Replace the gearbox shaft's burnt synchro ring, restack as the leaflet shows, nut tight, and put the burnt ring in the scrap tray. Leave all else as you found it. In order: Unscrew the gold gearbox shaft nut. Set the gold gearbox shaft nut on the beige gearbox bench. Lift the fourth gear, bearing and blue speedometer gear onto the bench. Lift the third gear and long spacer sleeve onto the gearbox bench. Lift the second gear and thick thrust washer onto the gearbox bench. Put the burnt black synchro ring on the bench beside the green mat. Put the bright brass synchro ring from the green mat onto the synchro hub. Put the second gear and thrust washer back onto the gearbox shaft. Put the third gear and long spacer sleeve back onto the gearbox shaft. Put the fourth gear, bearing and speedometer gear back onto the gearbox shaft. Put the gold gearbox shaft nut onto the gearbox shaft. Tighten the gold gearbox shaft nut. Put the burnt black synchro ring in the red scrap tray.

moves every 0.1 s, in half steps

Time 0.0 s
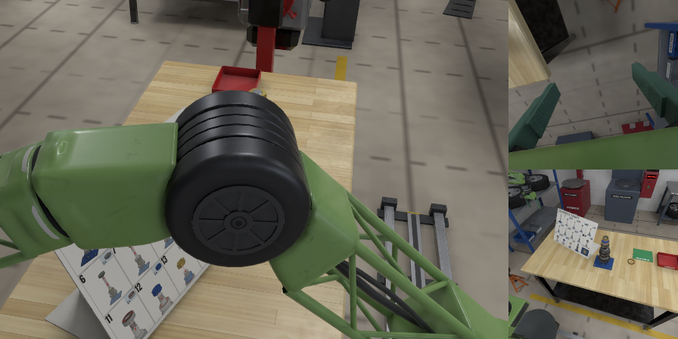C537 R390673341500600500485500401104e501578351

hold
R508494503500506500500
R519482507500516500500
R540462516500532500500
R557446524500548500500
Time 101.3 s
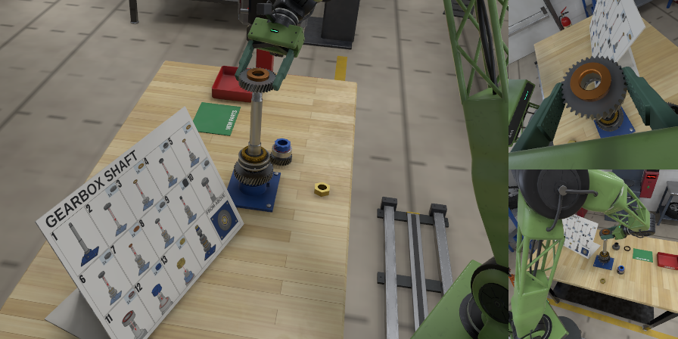C537 R506647523466555423408500540077e587546497

R502520500
R500528502
R500530500
R500530500
R500532500
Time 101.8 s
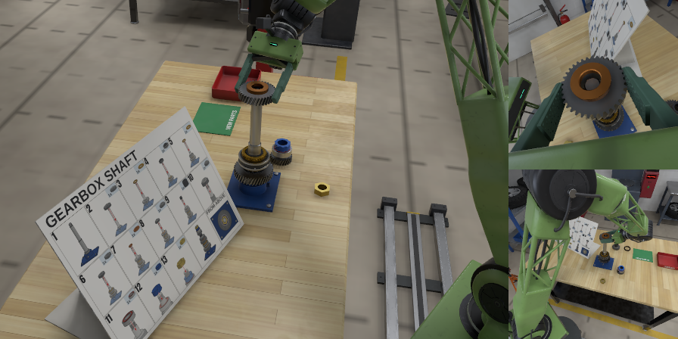C537 R506655523466555423408500540077e584548501

R502534500
R502538500
R500548502
R500560502
R500566502
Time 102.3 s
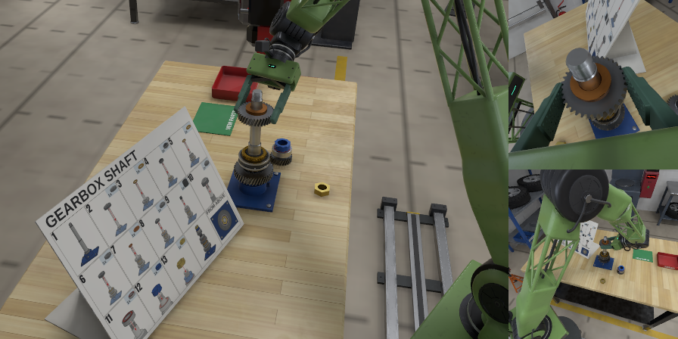C537 R506668523466555423408500540077e579553507

R502564500
R502556500
R502546500
R502536500
R500530500
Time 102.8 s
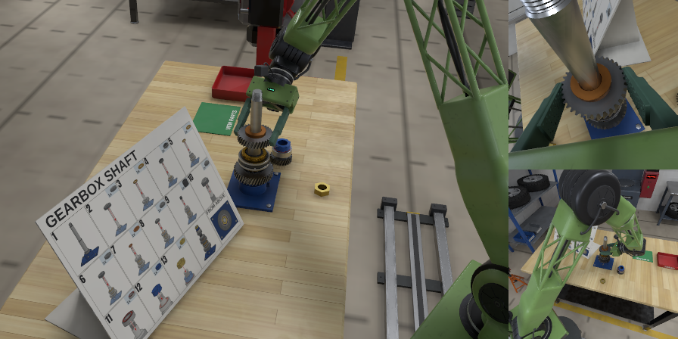C537 R506683523466554423408500540077e574559514

R500526500
R500524502
R500520502
R500514500
hold
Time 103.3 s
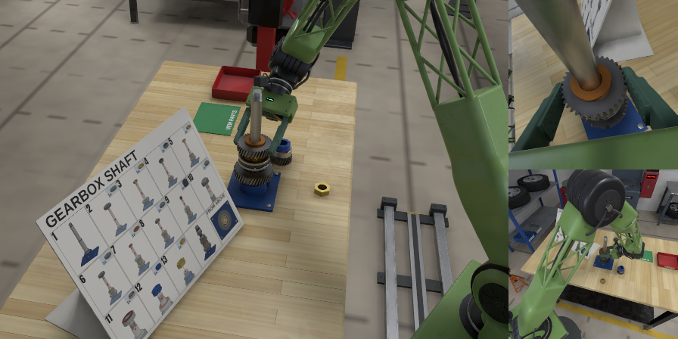C537 R506689523466555423408500540077e571562518

hold
R500498500
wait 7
R500498500500500500513
R500500500
hold
hold
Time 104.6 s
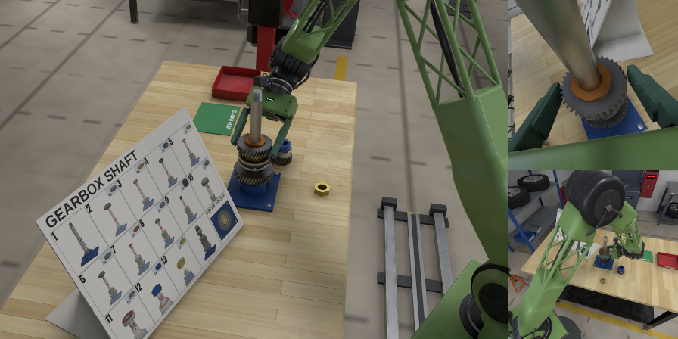C537 R506689523466555423408500540090e571562517

hold
hold
R506492515
R514480532
R519468555
R514464571
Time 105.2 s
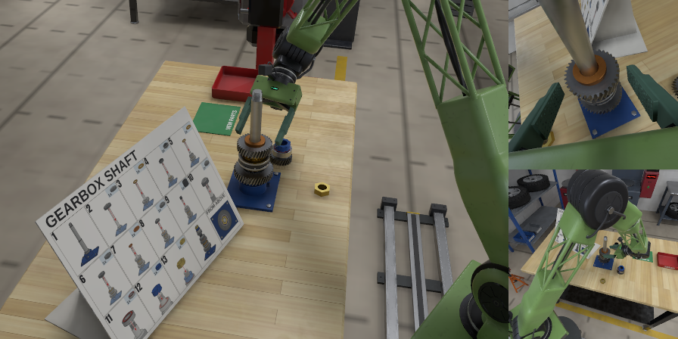C537 R508685530466555423408500540090e574562519

R493478580
R465502576
R438528568
R425542560
R417548557
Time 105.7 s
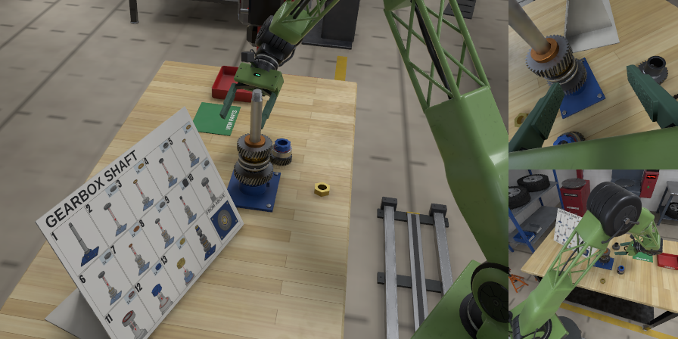C537 R498687549467555423408500540090e568572530

R415550557
R415550557
R418548553
R425546546
R435542533
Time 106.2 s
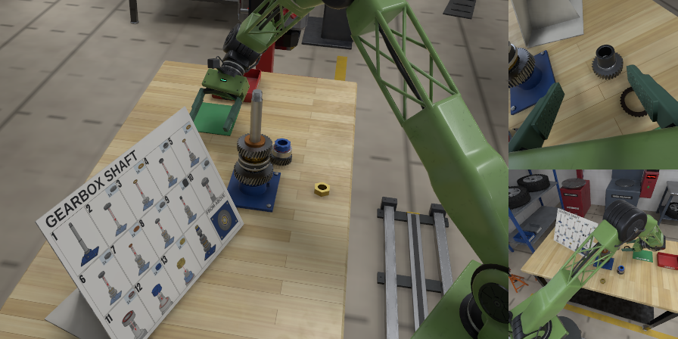C537 R475701565467555423408500540090e553591542

R452536509
R471526490
R486512486
hold
hold
R500500500
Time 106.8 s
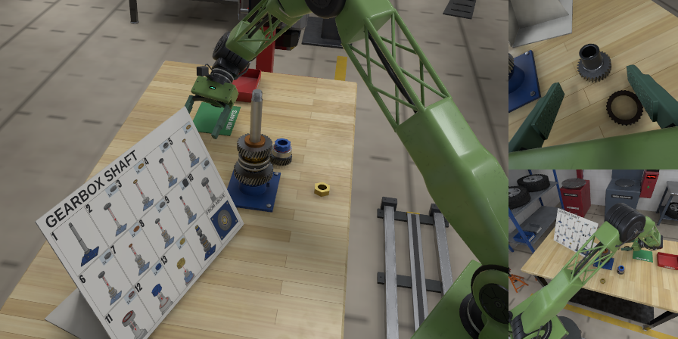C537 R469705564466555423408500540090e547597544

R498502498500500500494
R496510487
R490520472
R480532455
R474540444
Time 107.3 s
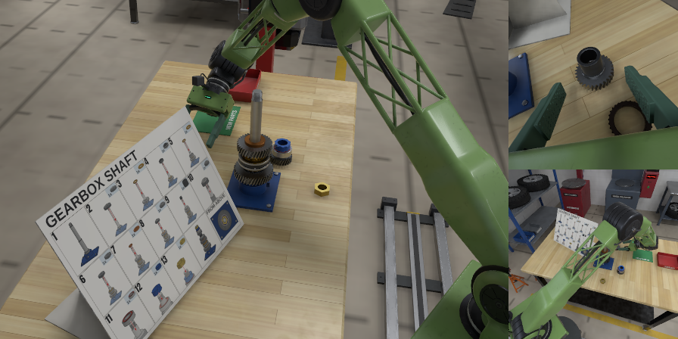C537 R466710556466555423408500540084e545597542

R477538446
R482532457
R486524468
R487518474
R494510485
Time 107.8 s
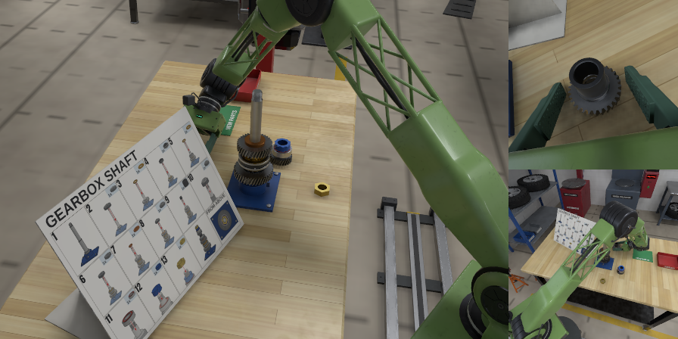C537 R462717547466555423408500540084e539599538

hold
hold
hold
R500498500500500500460
R500500500500500500460
R500500500500500500460
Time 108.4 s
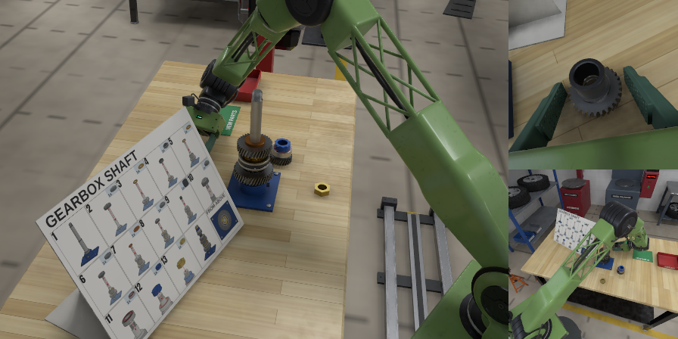C537 R462718546466555423408500540076e538599538

R500500500500500500460
R500500500500500500460
R500500500500500500490
R500500500500500500490
R500500500500500500490
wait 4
R500486500
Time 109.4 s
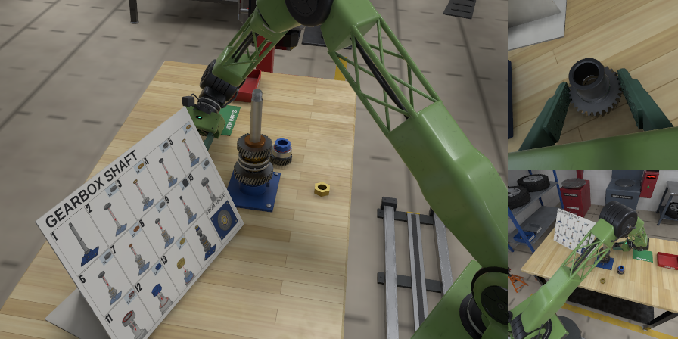C537 R462718546466555423408500540065e538599538

R500468500
R500444500
R500426502
R500406500
R502394500
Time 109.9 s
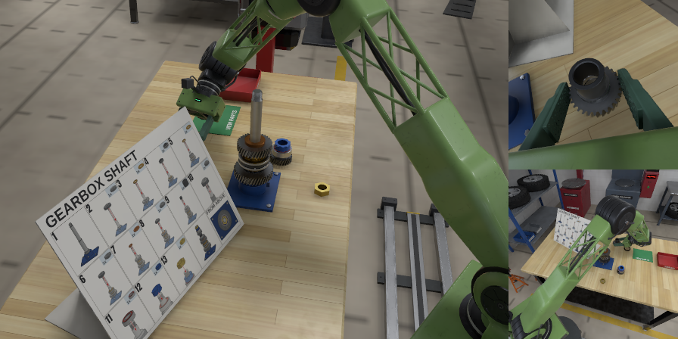C537 R462705547467555423408500540065e543590533

R500388500
R500388502
R500388500
R500390500
R500390500
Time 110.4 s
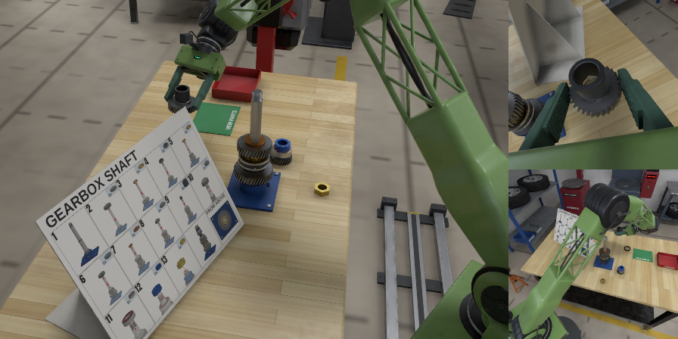C537 R462673547467555424408500540065e551577524

R502388500
R506390497
R513396492
R531412484
R550434473
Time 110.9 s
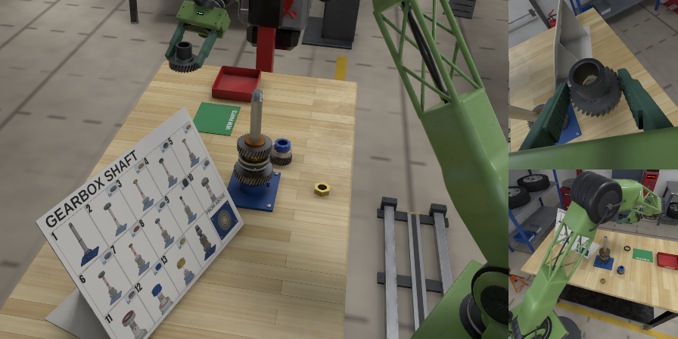C537 R465646545467555424408500540065e560566516

R572460460
R588480452
R596492449
R598496449
R596498449
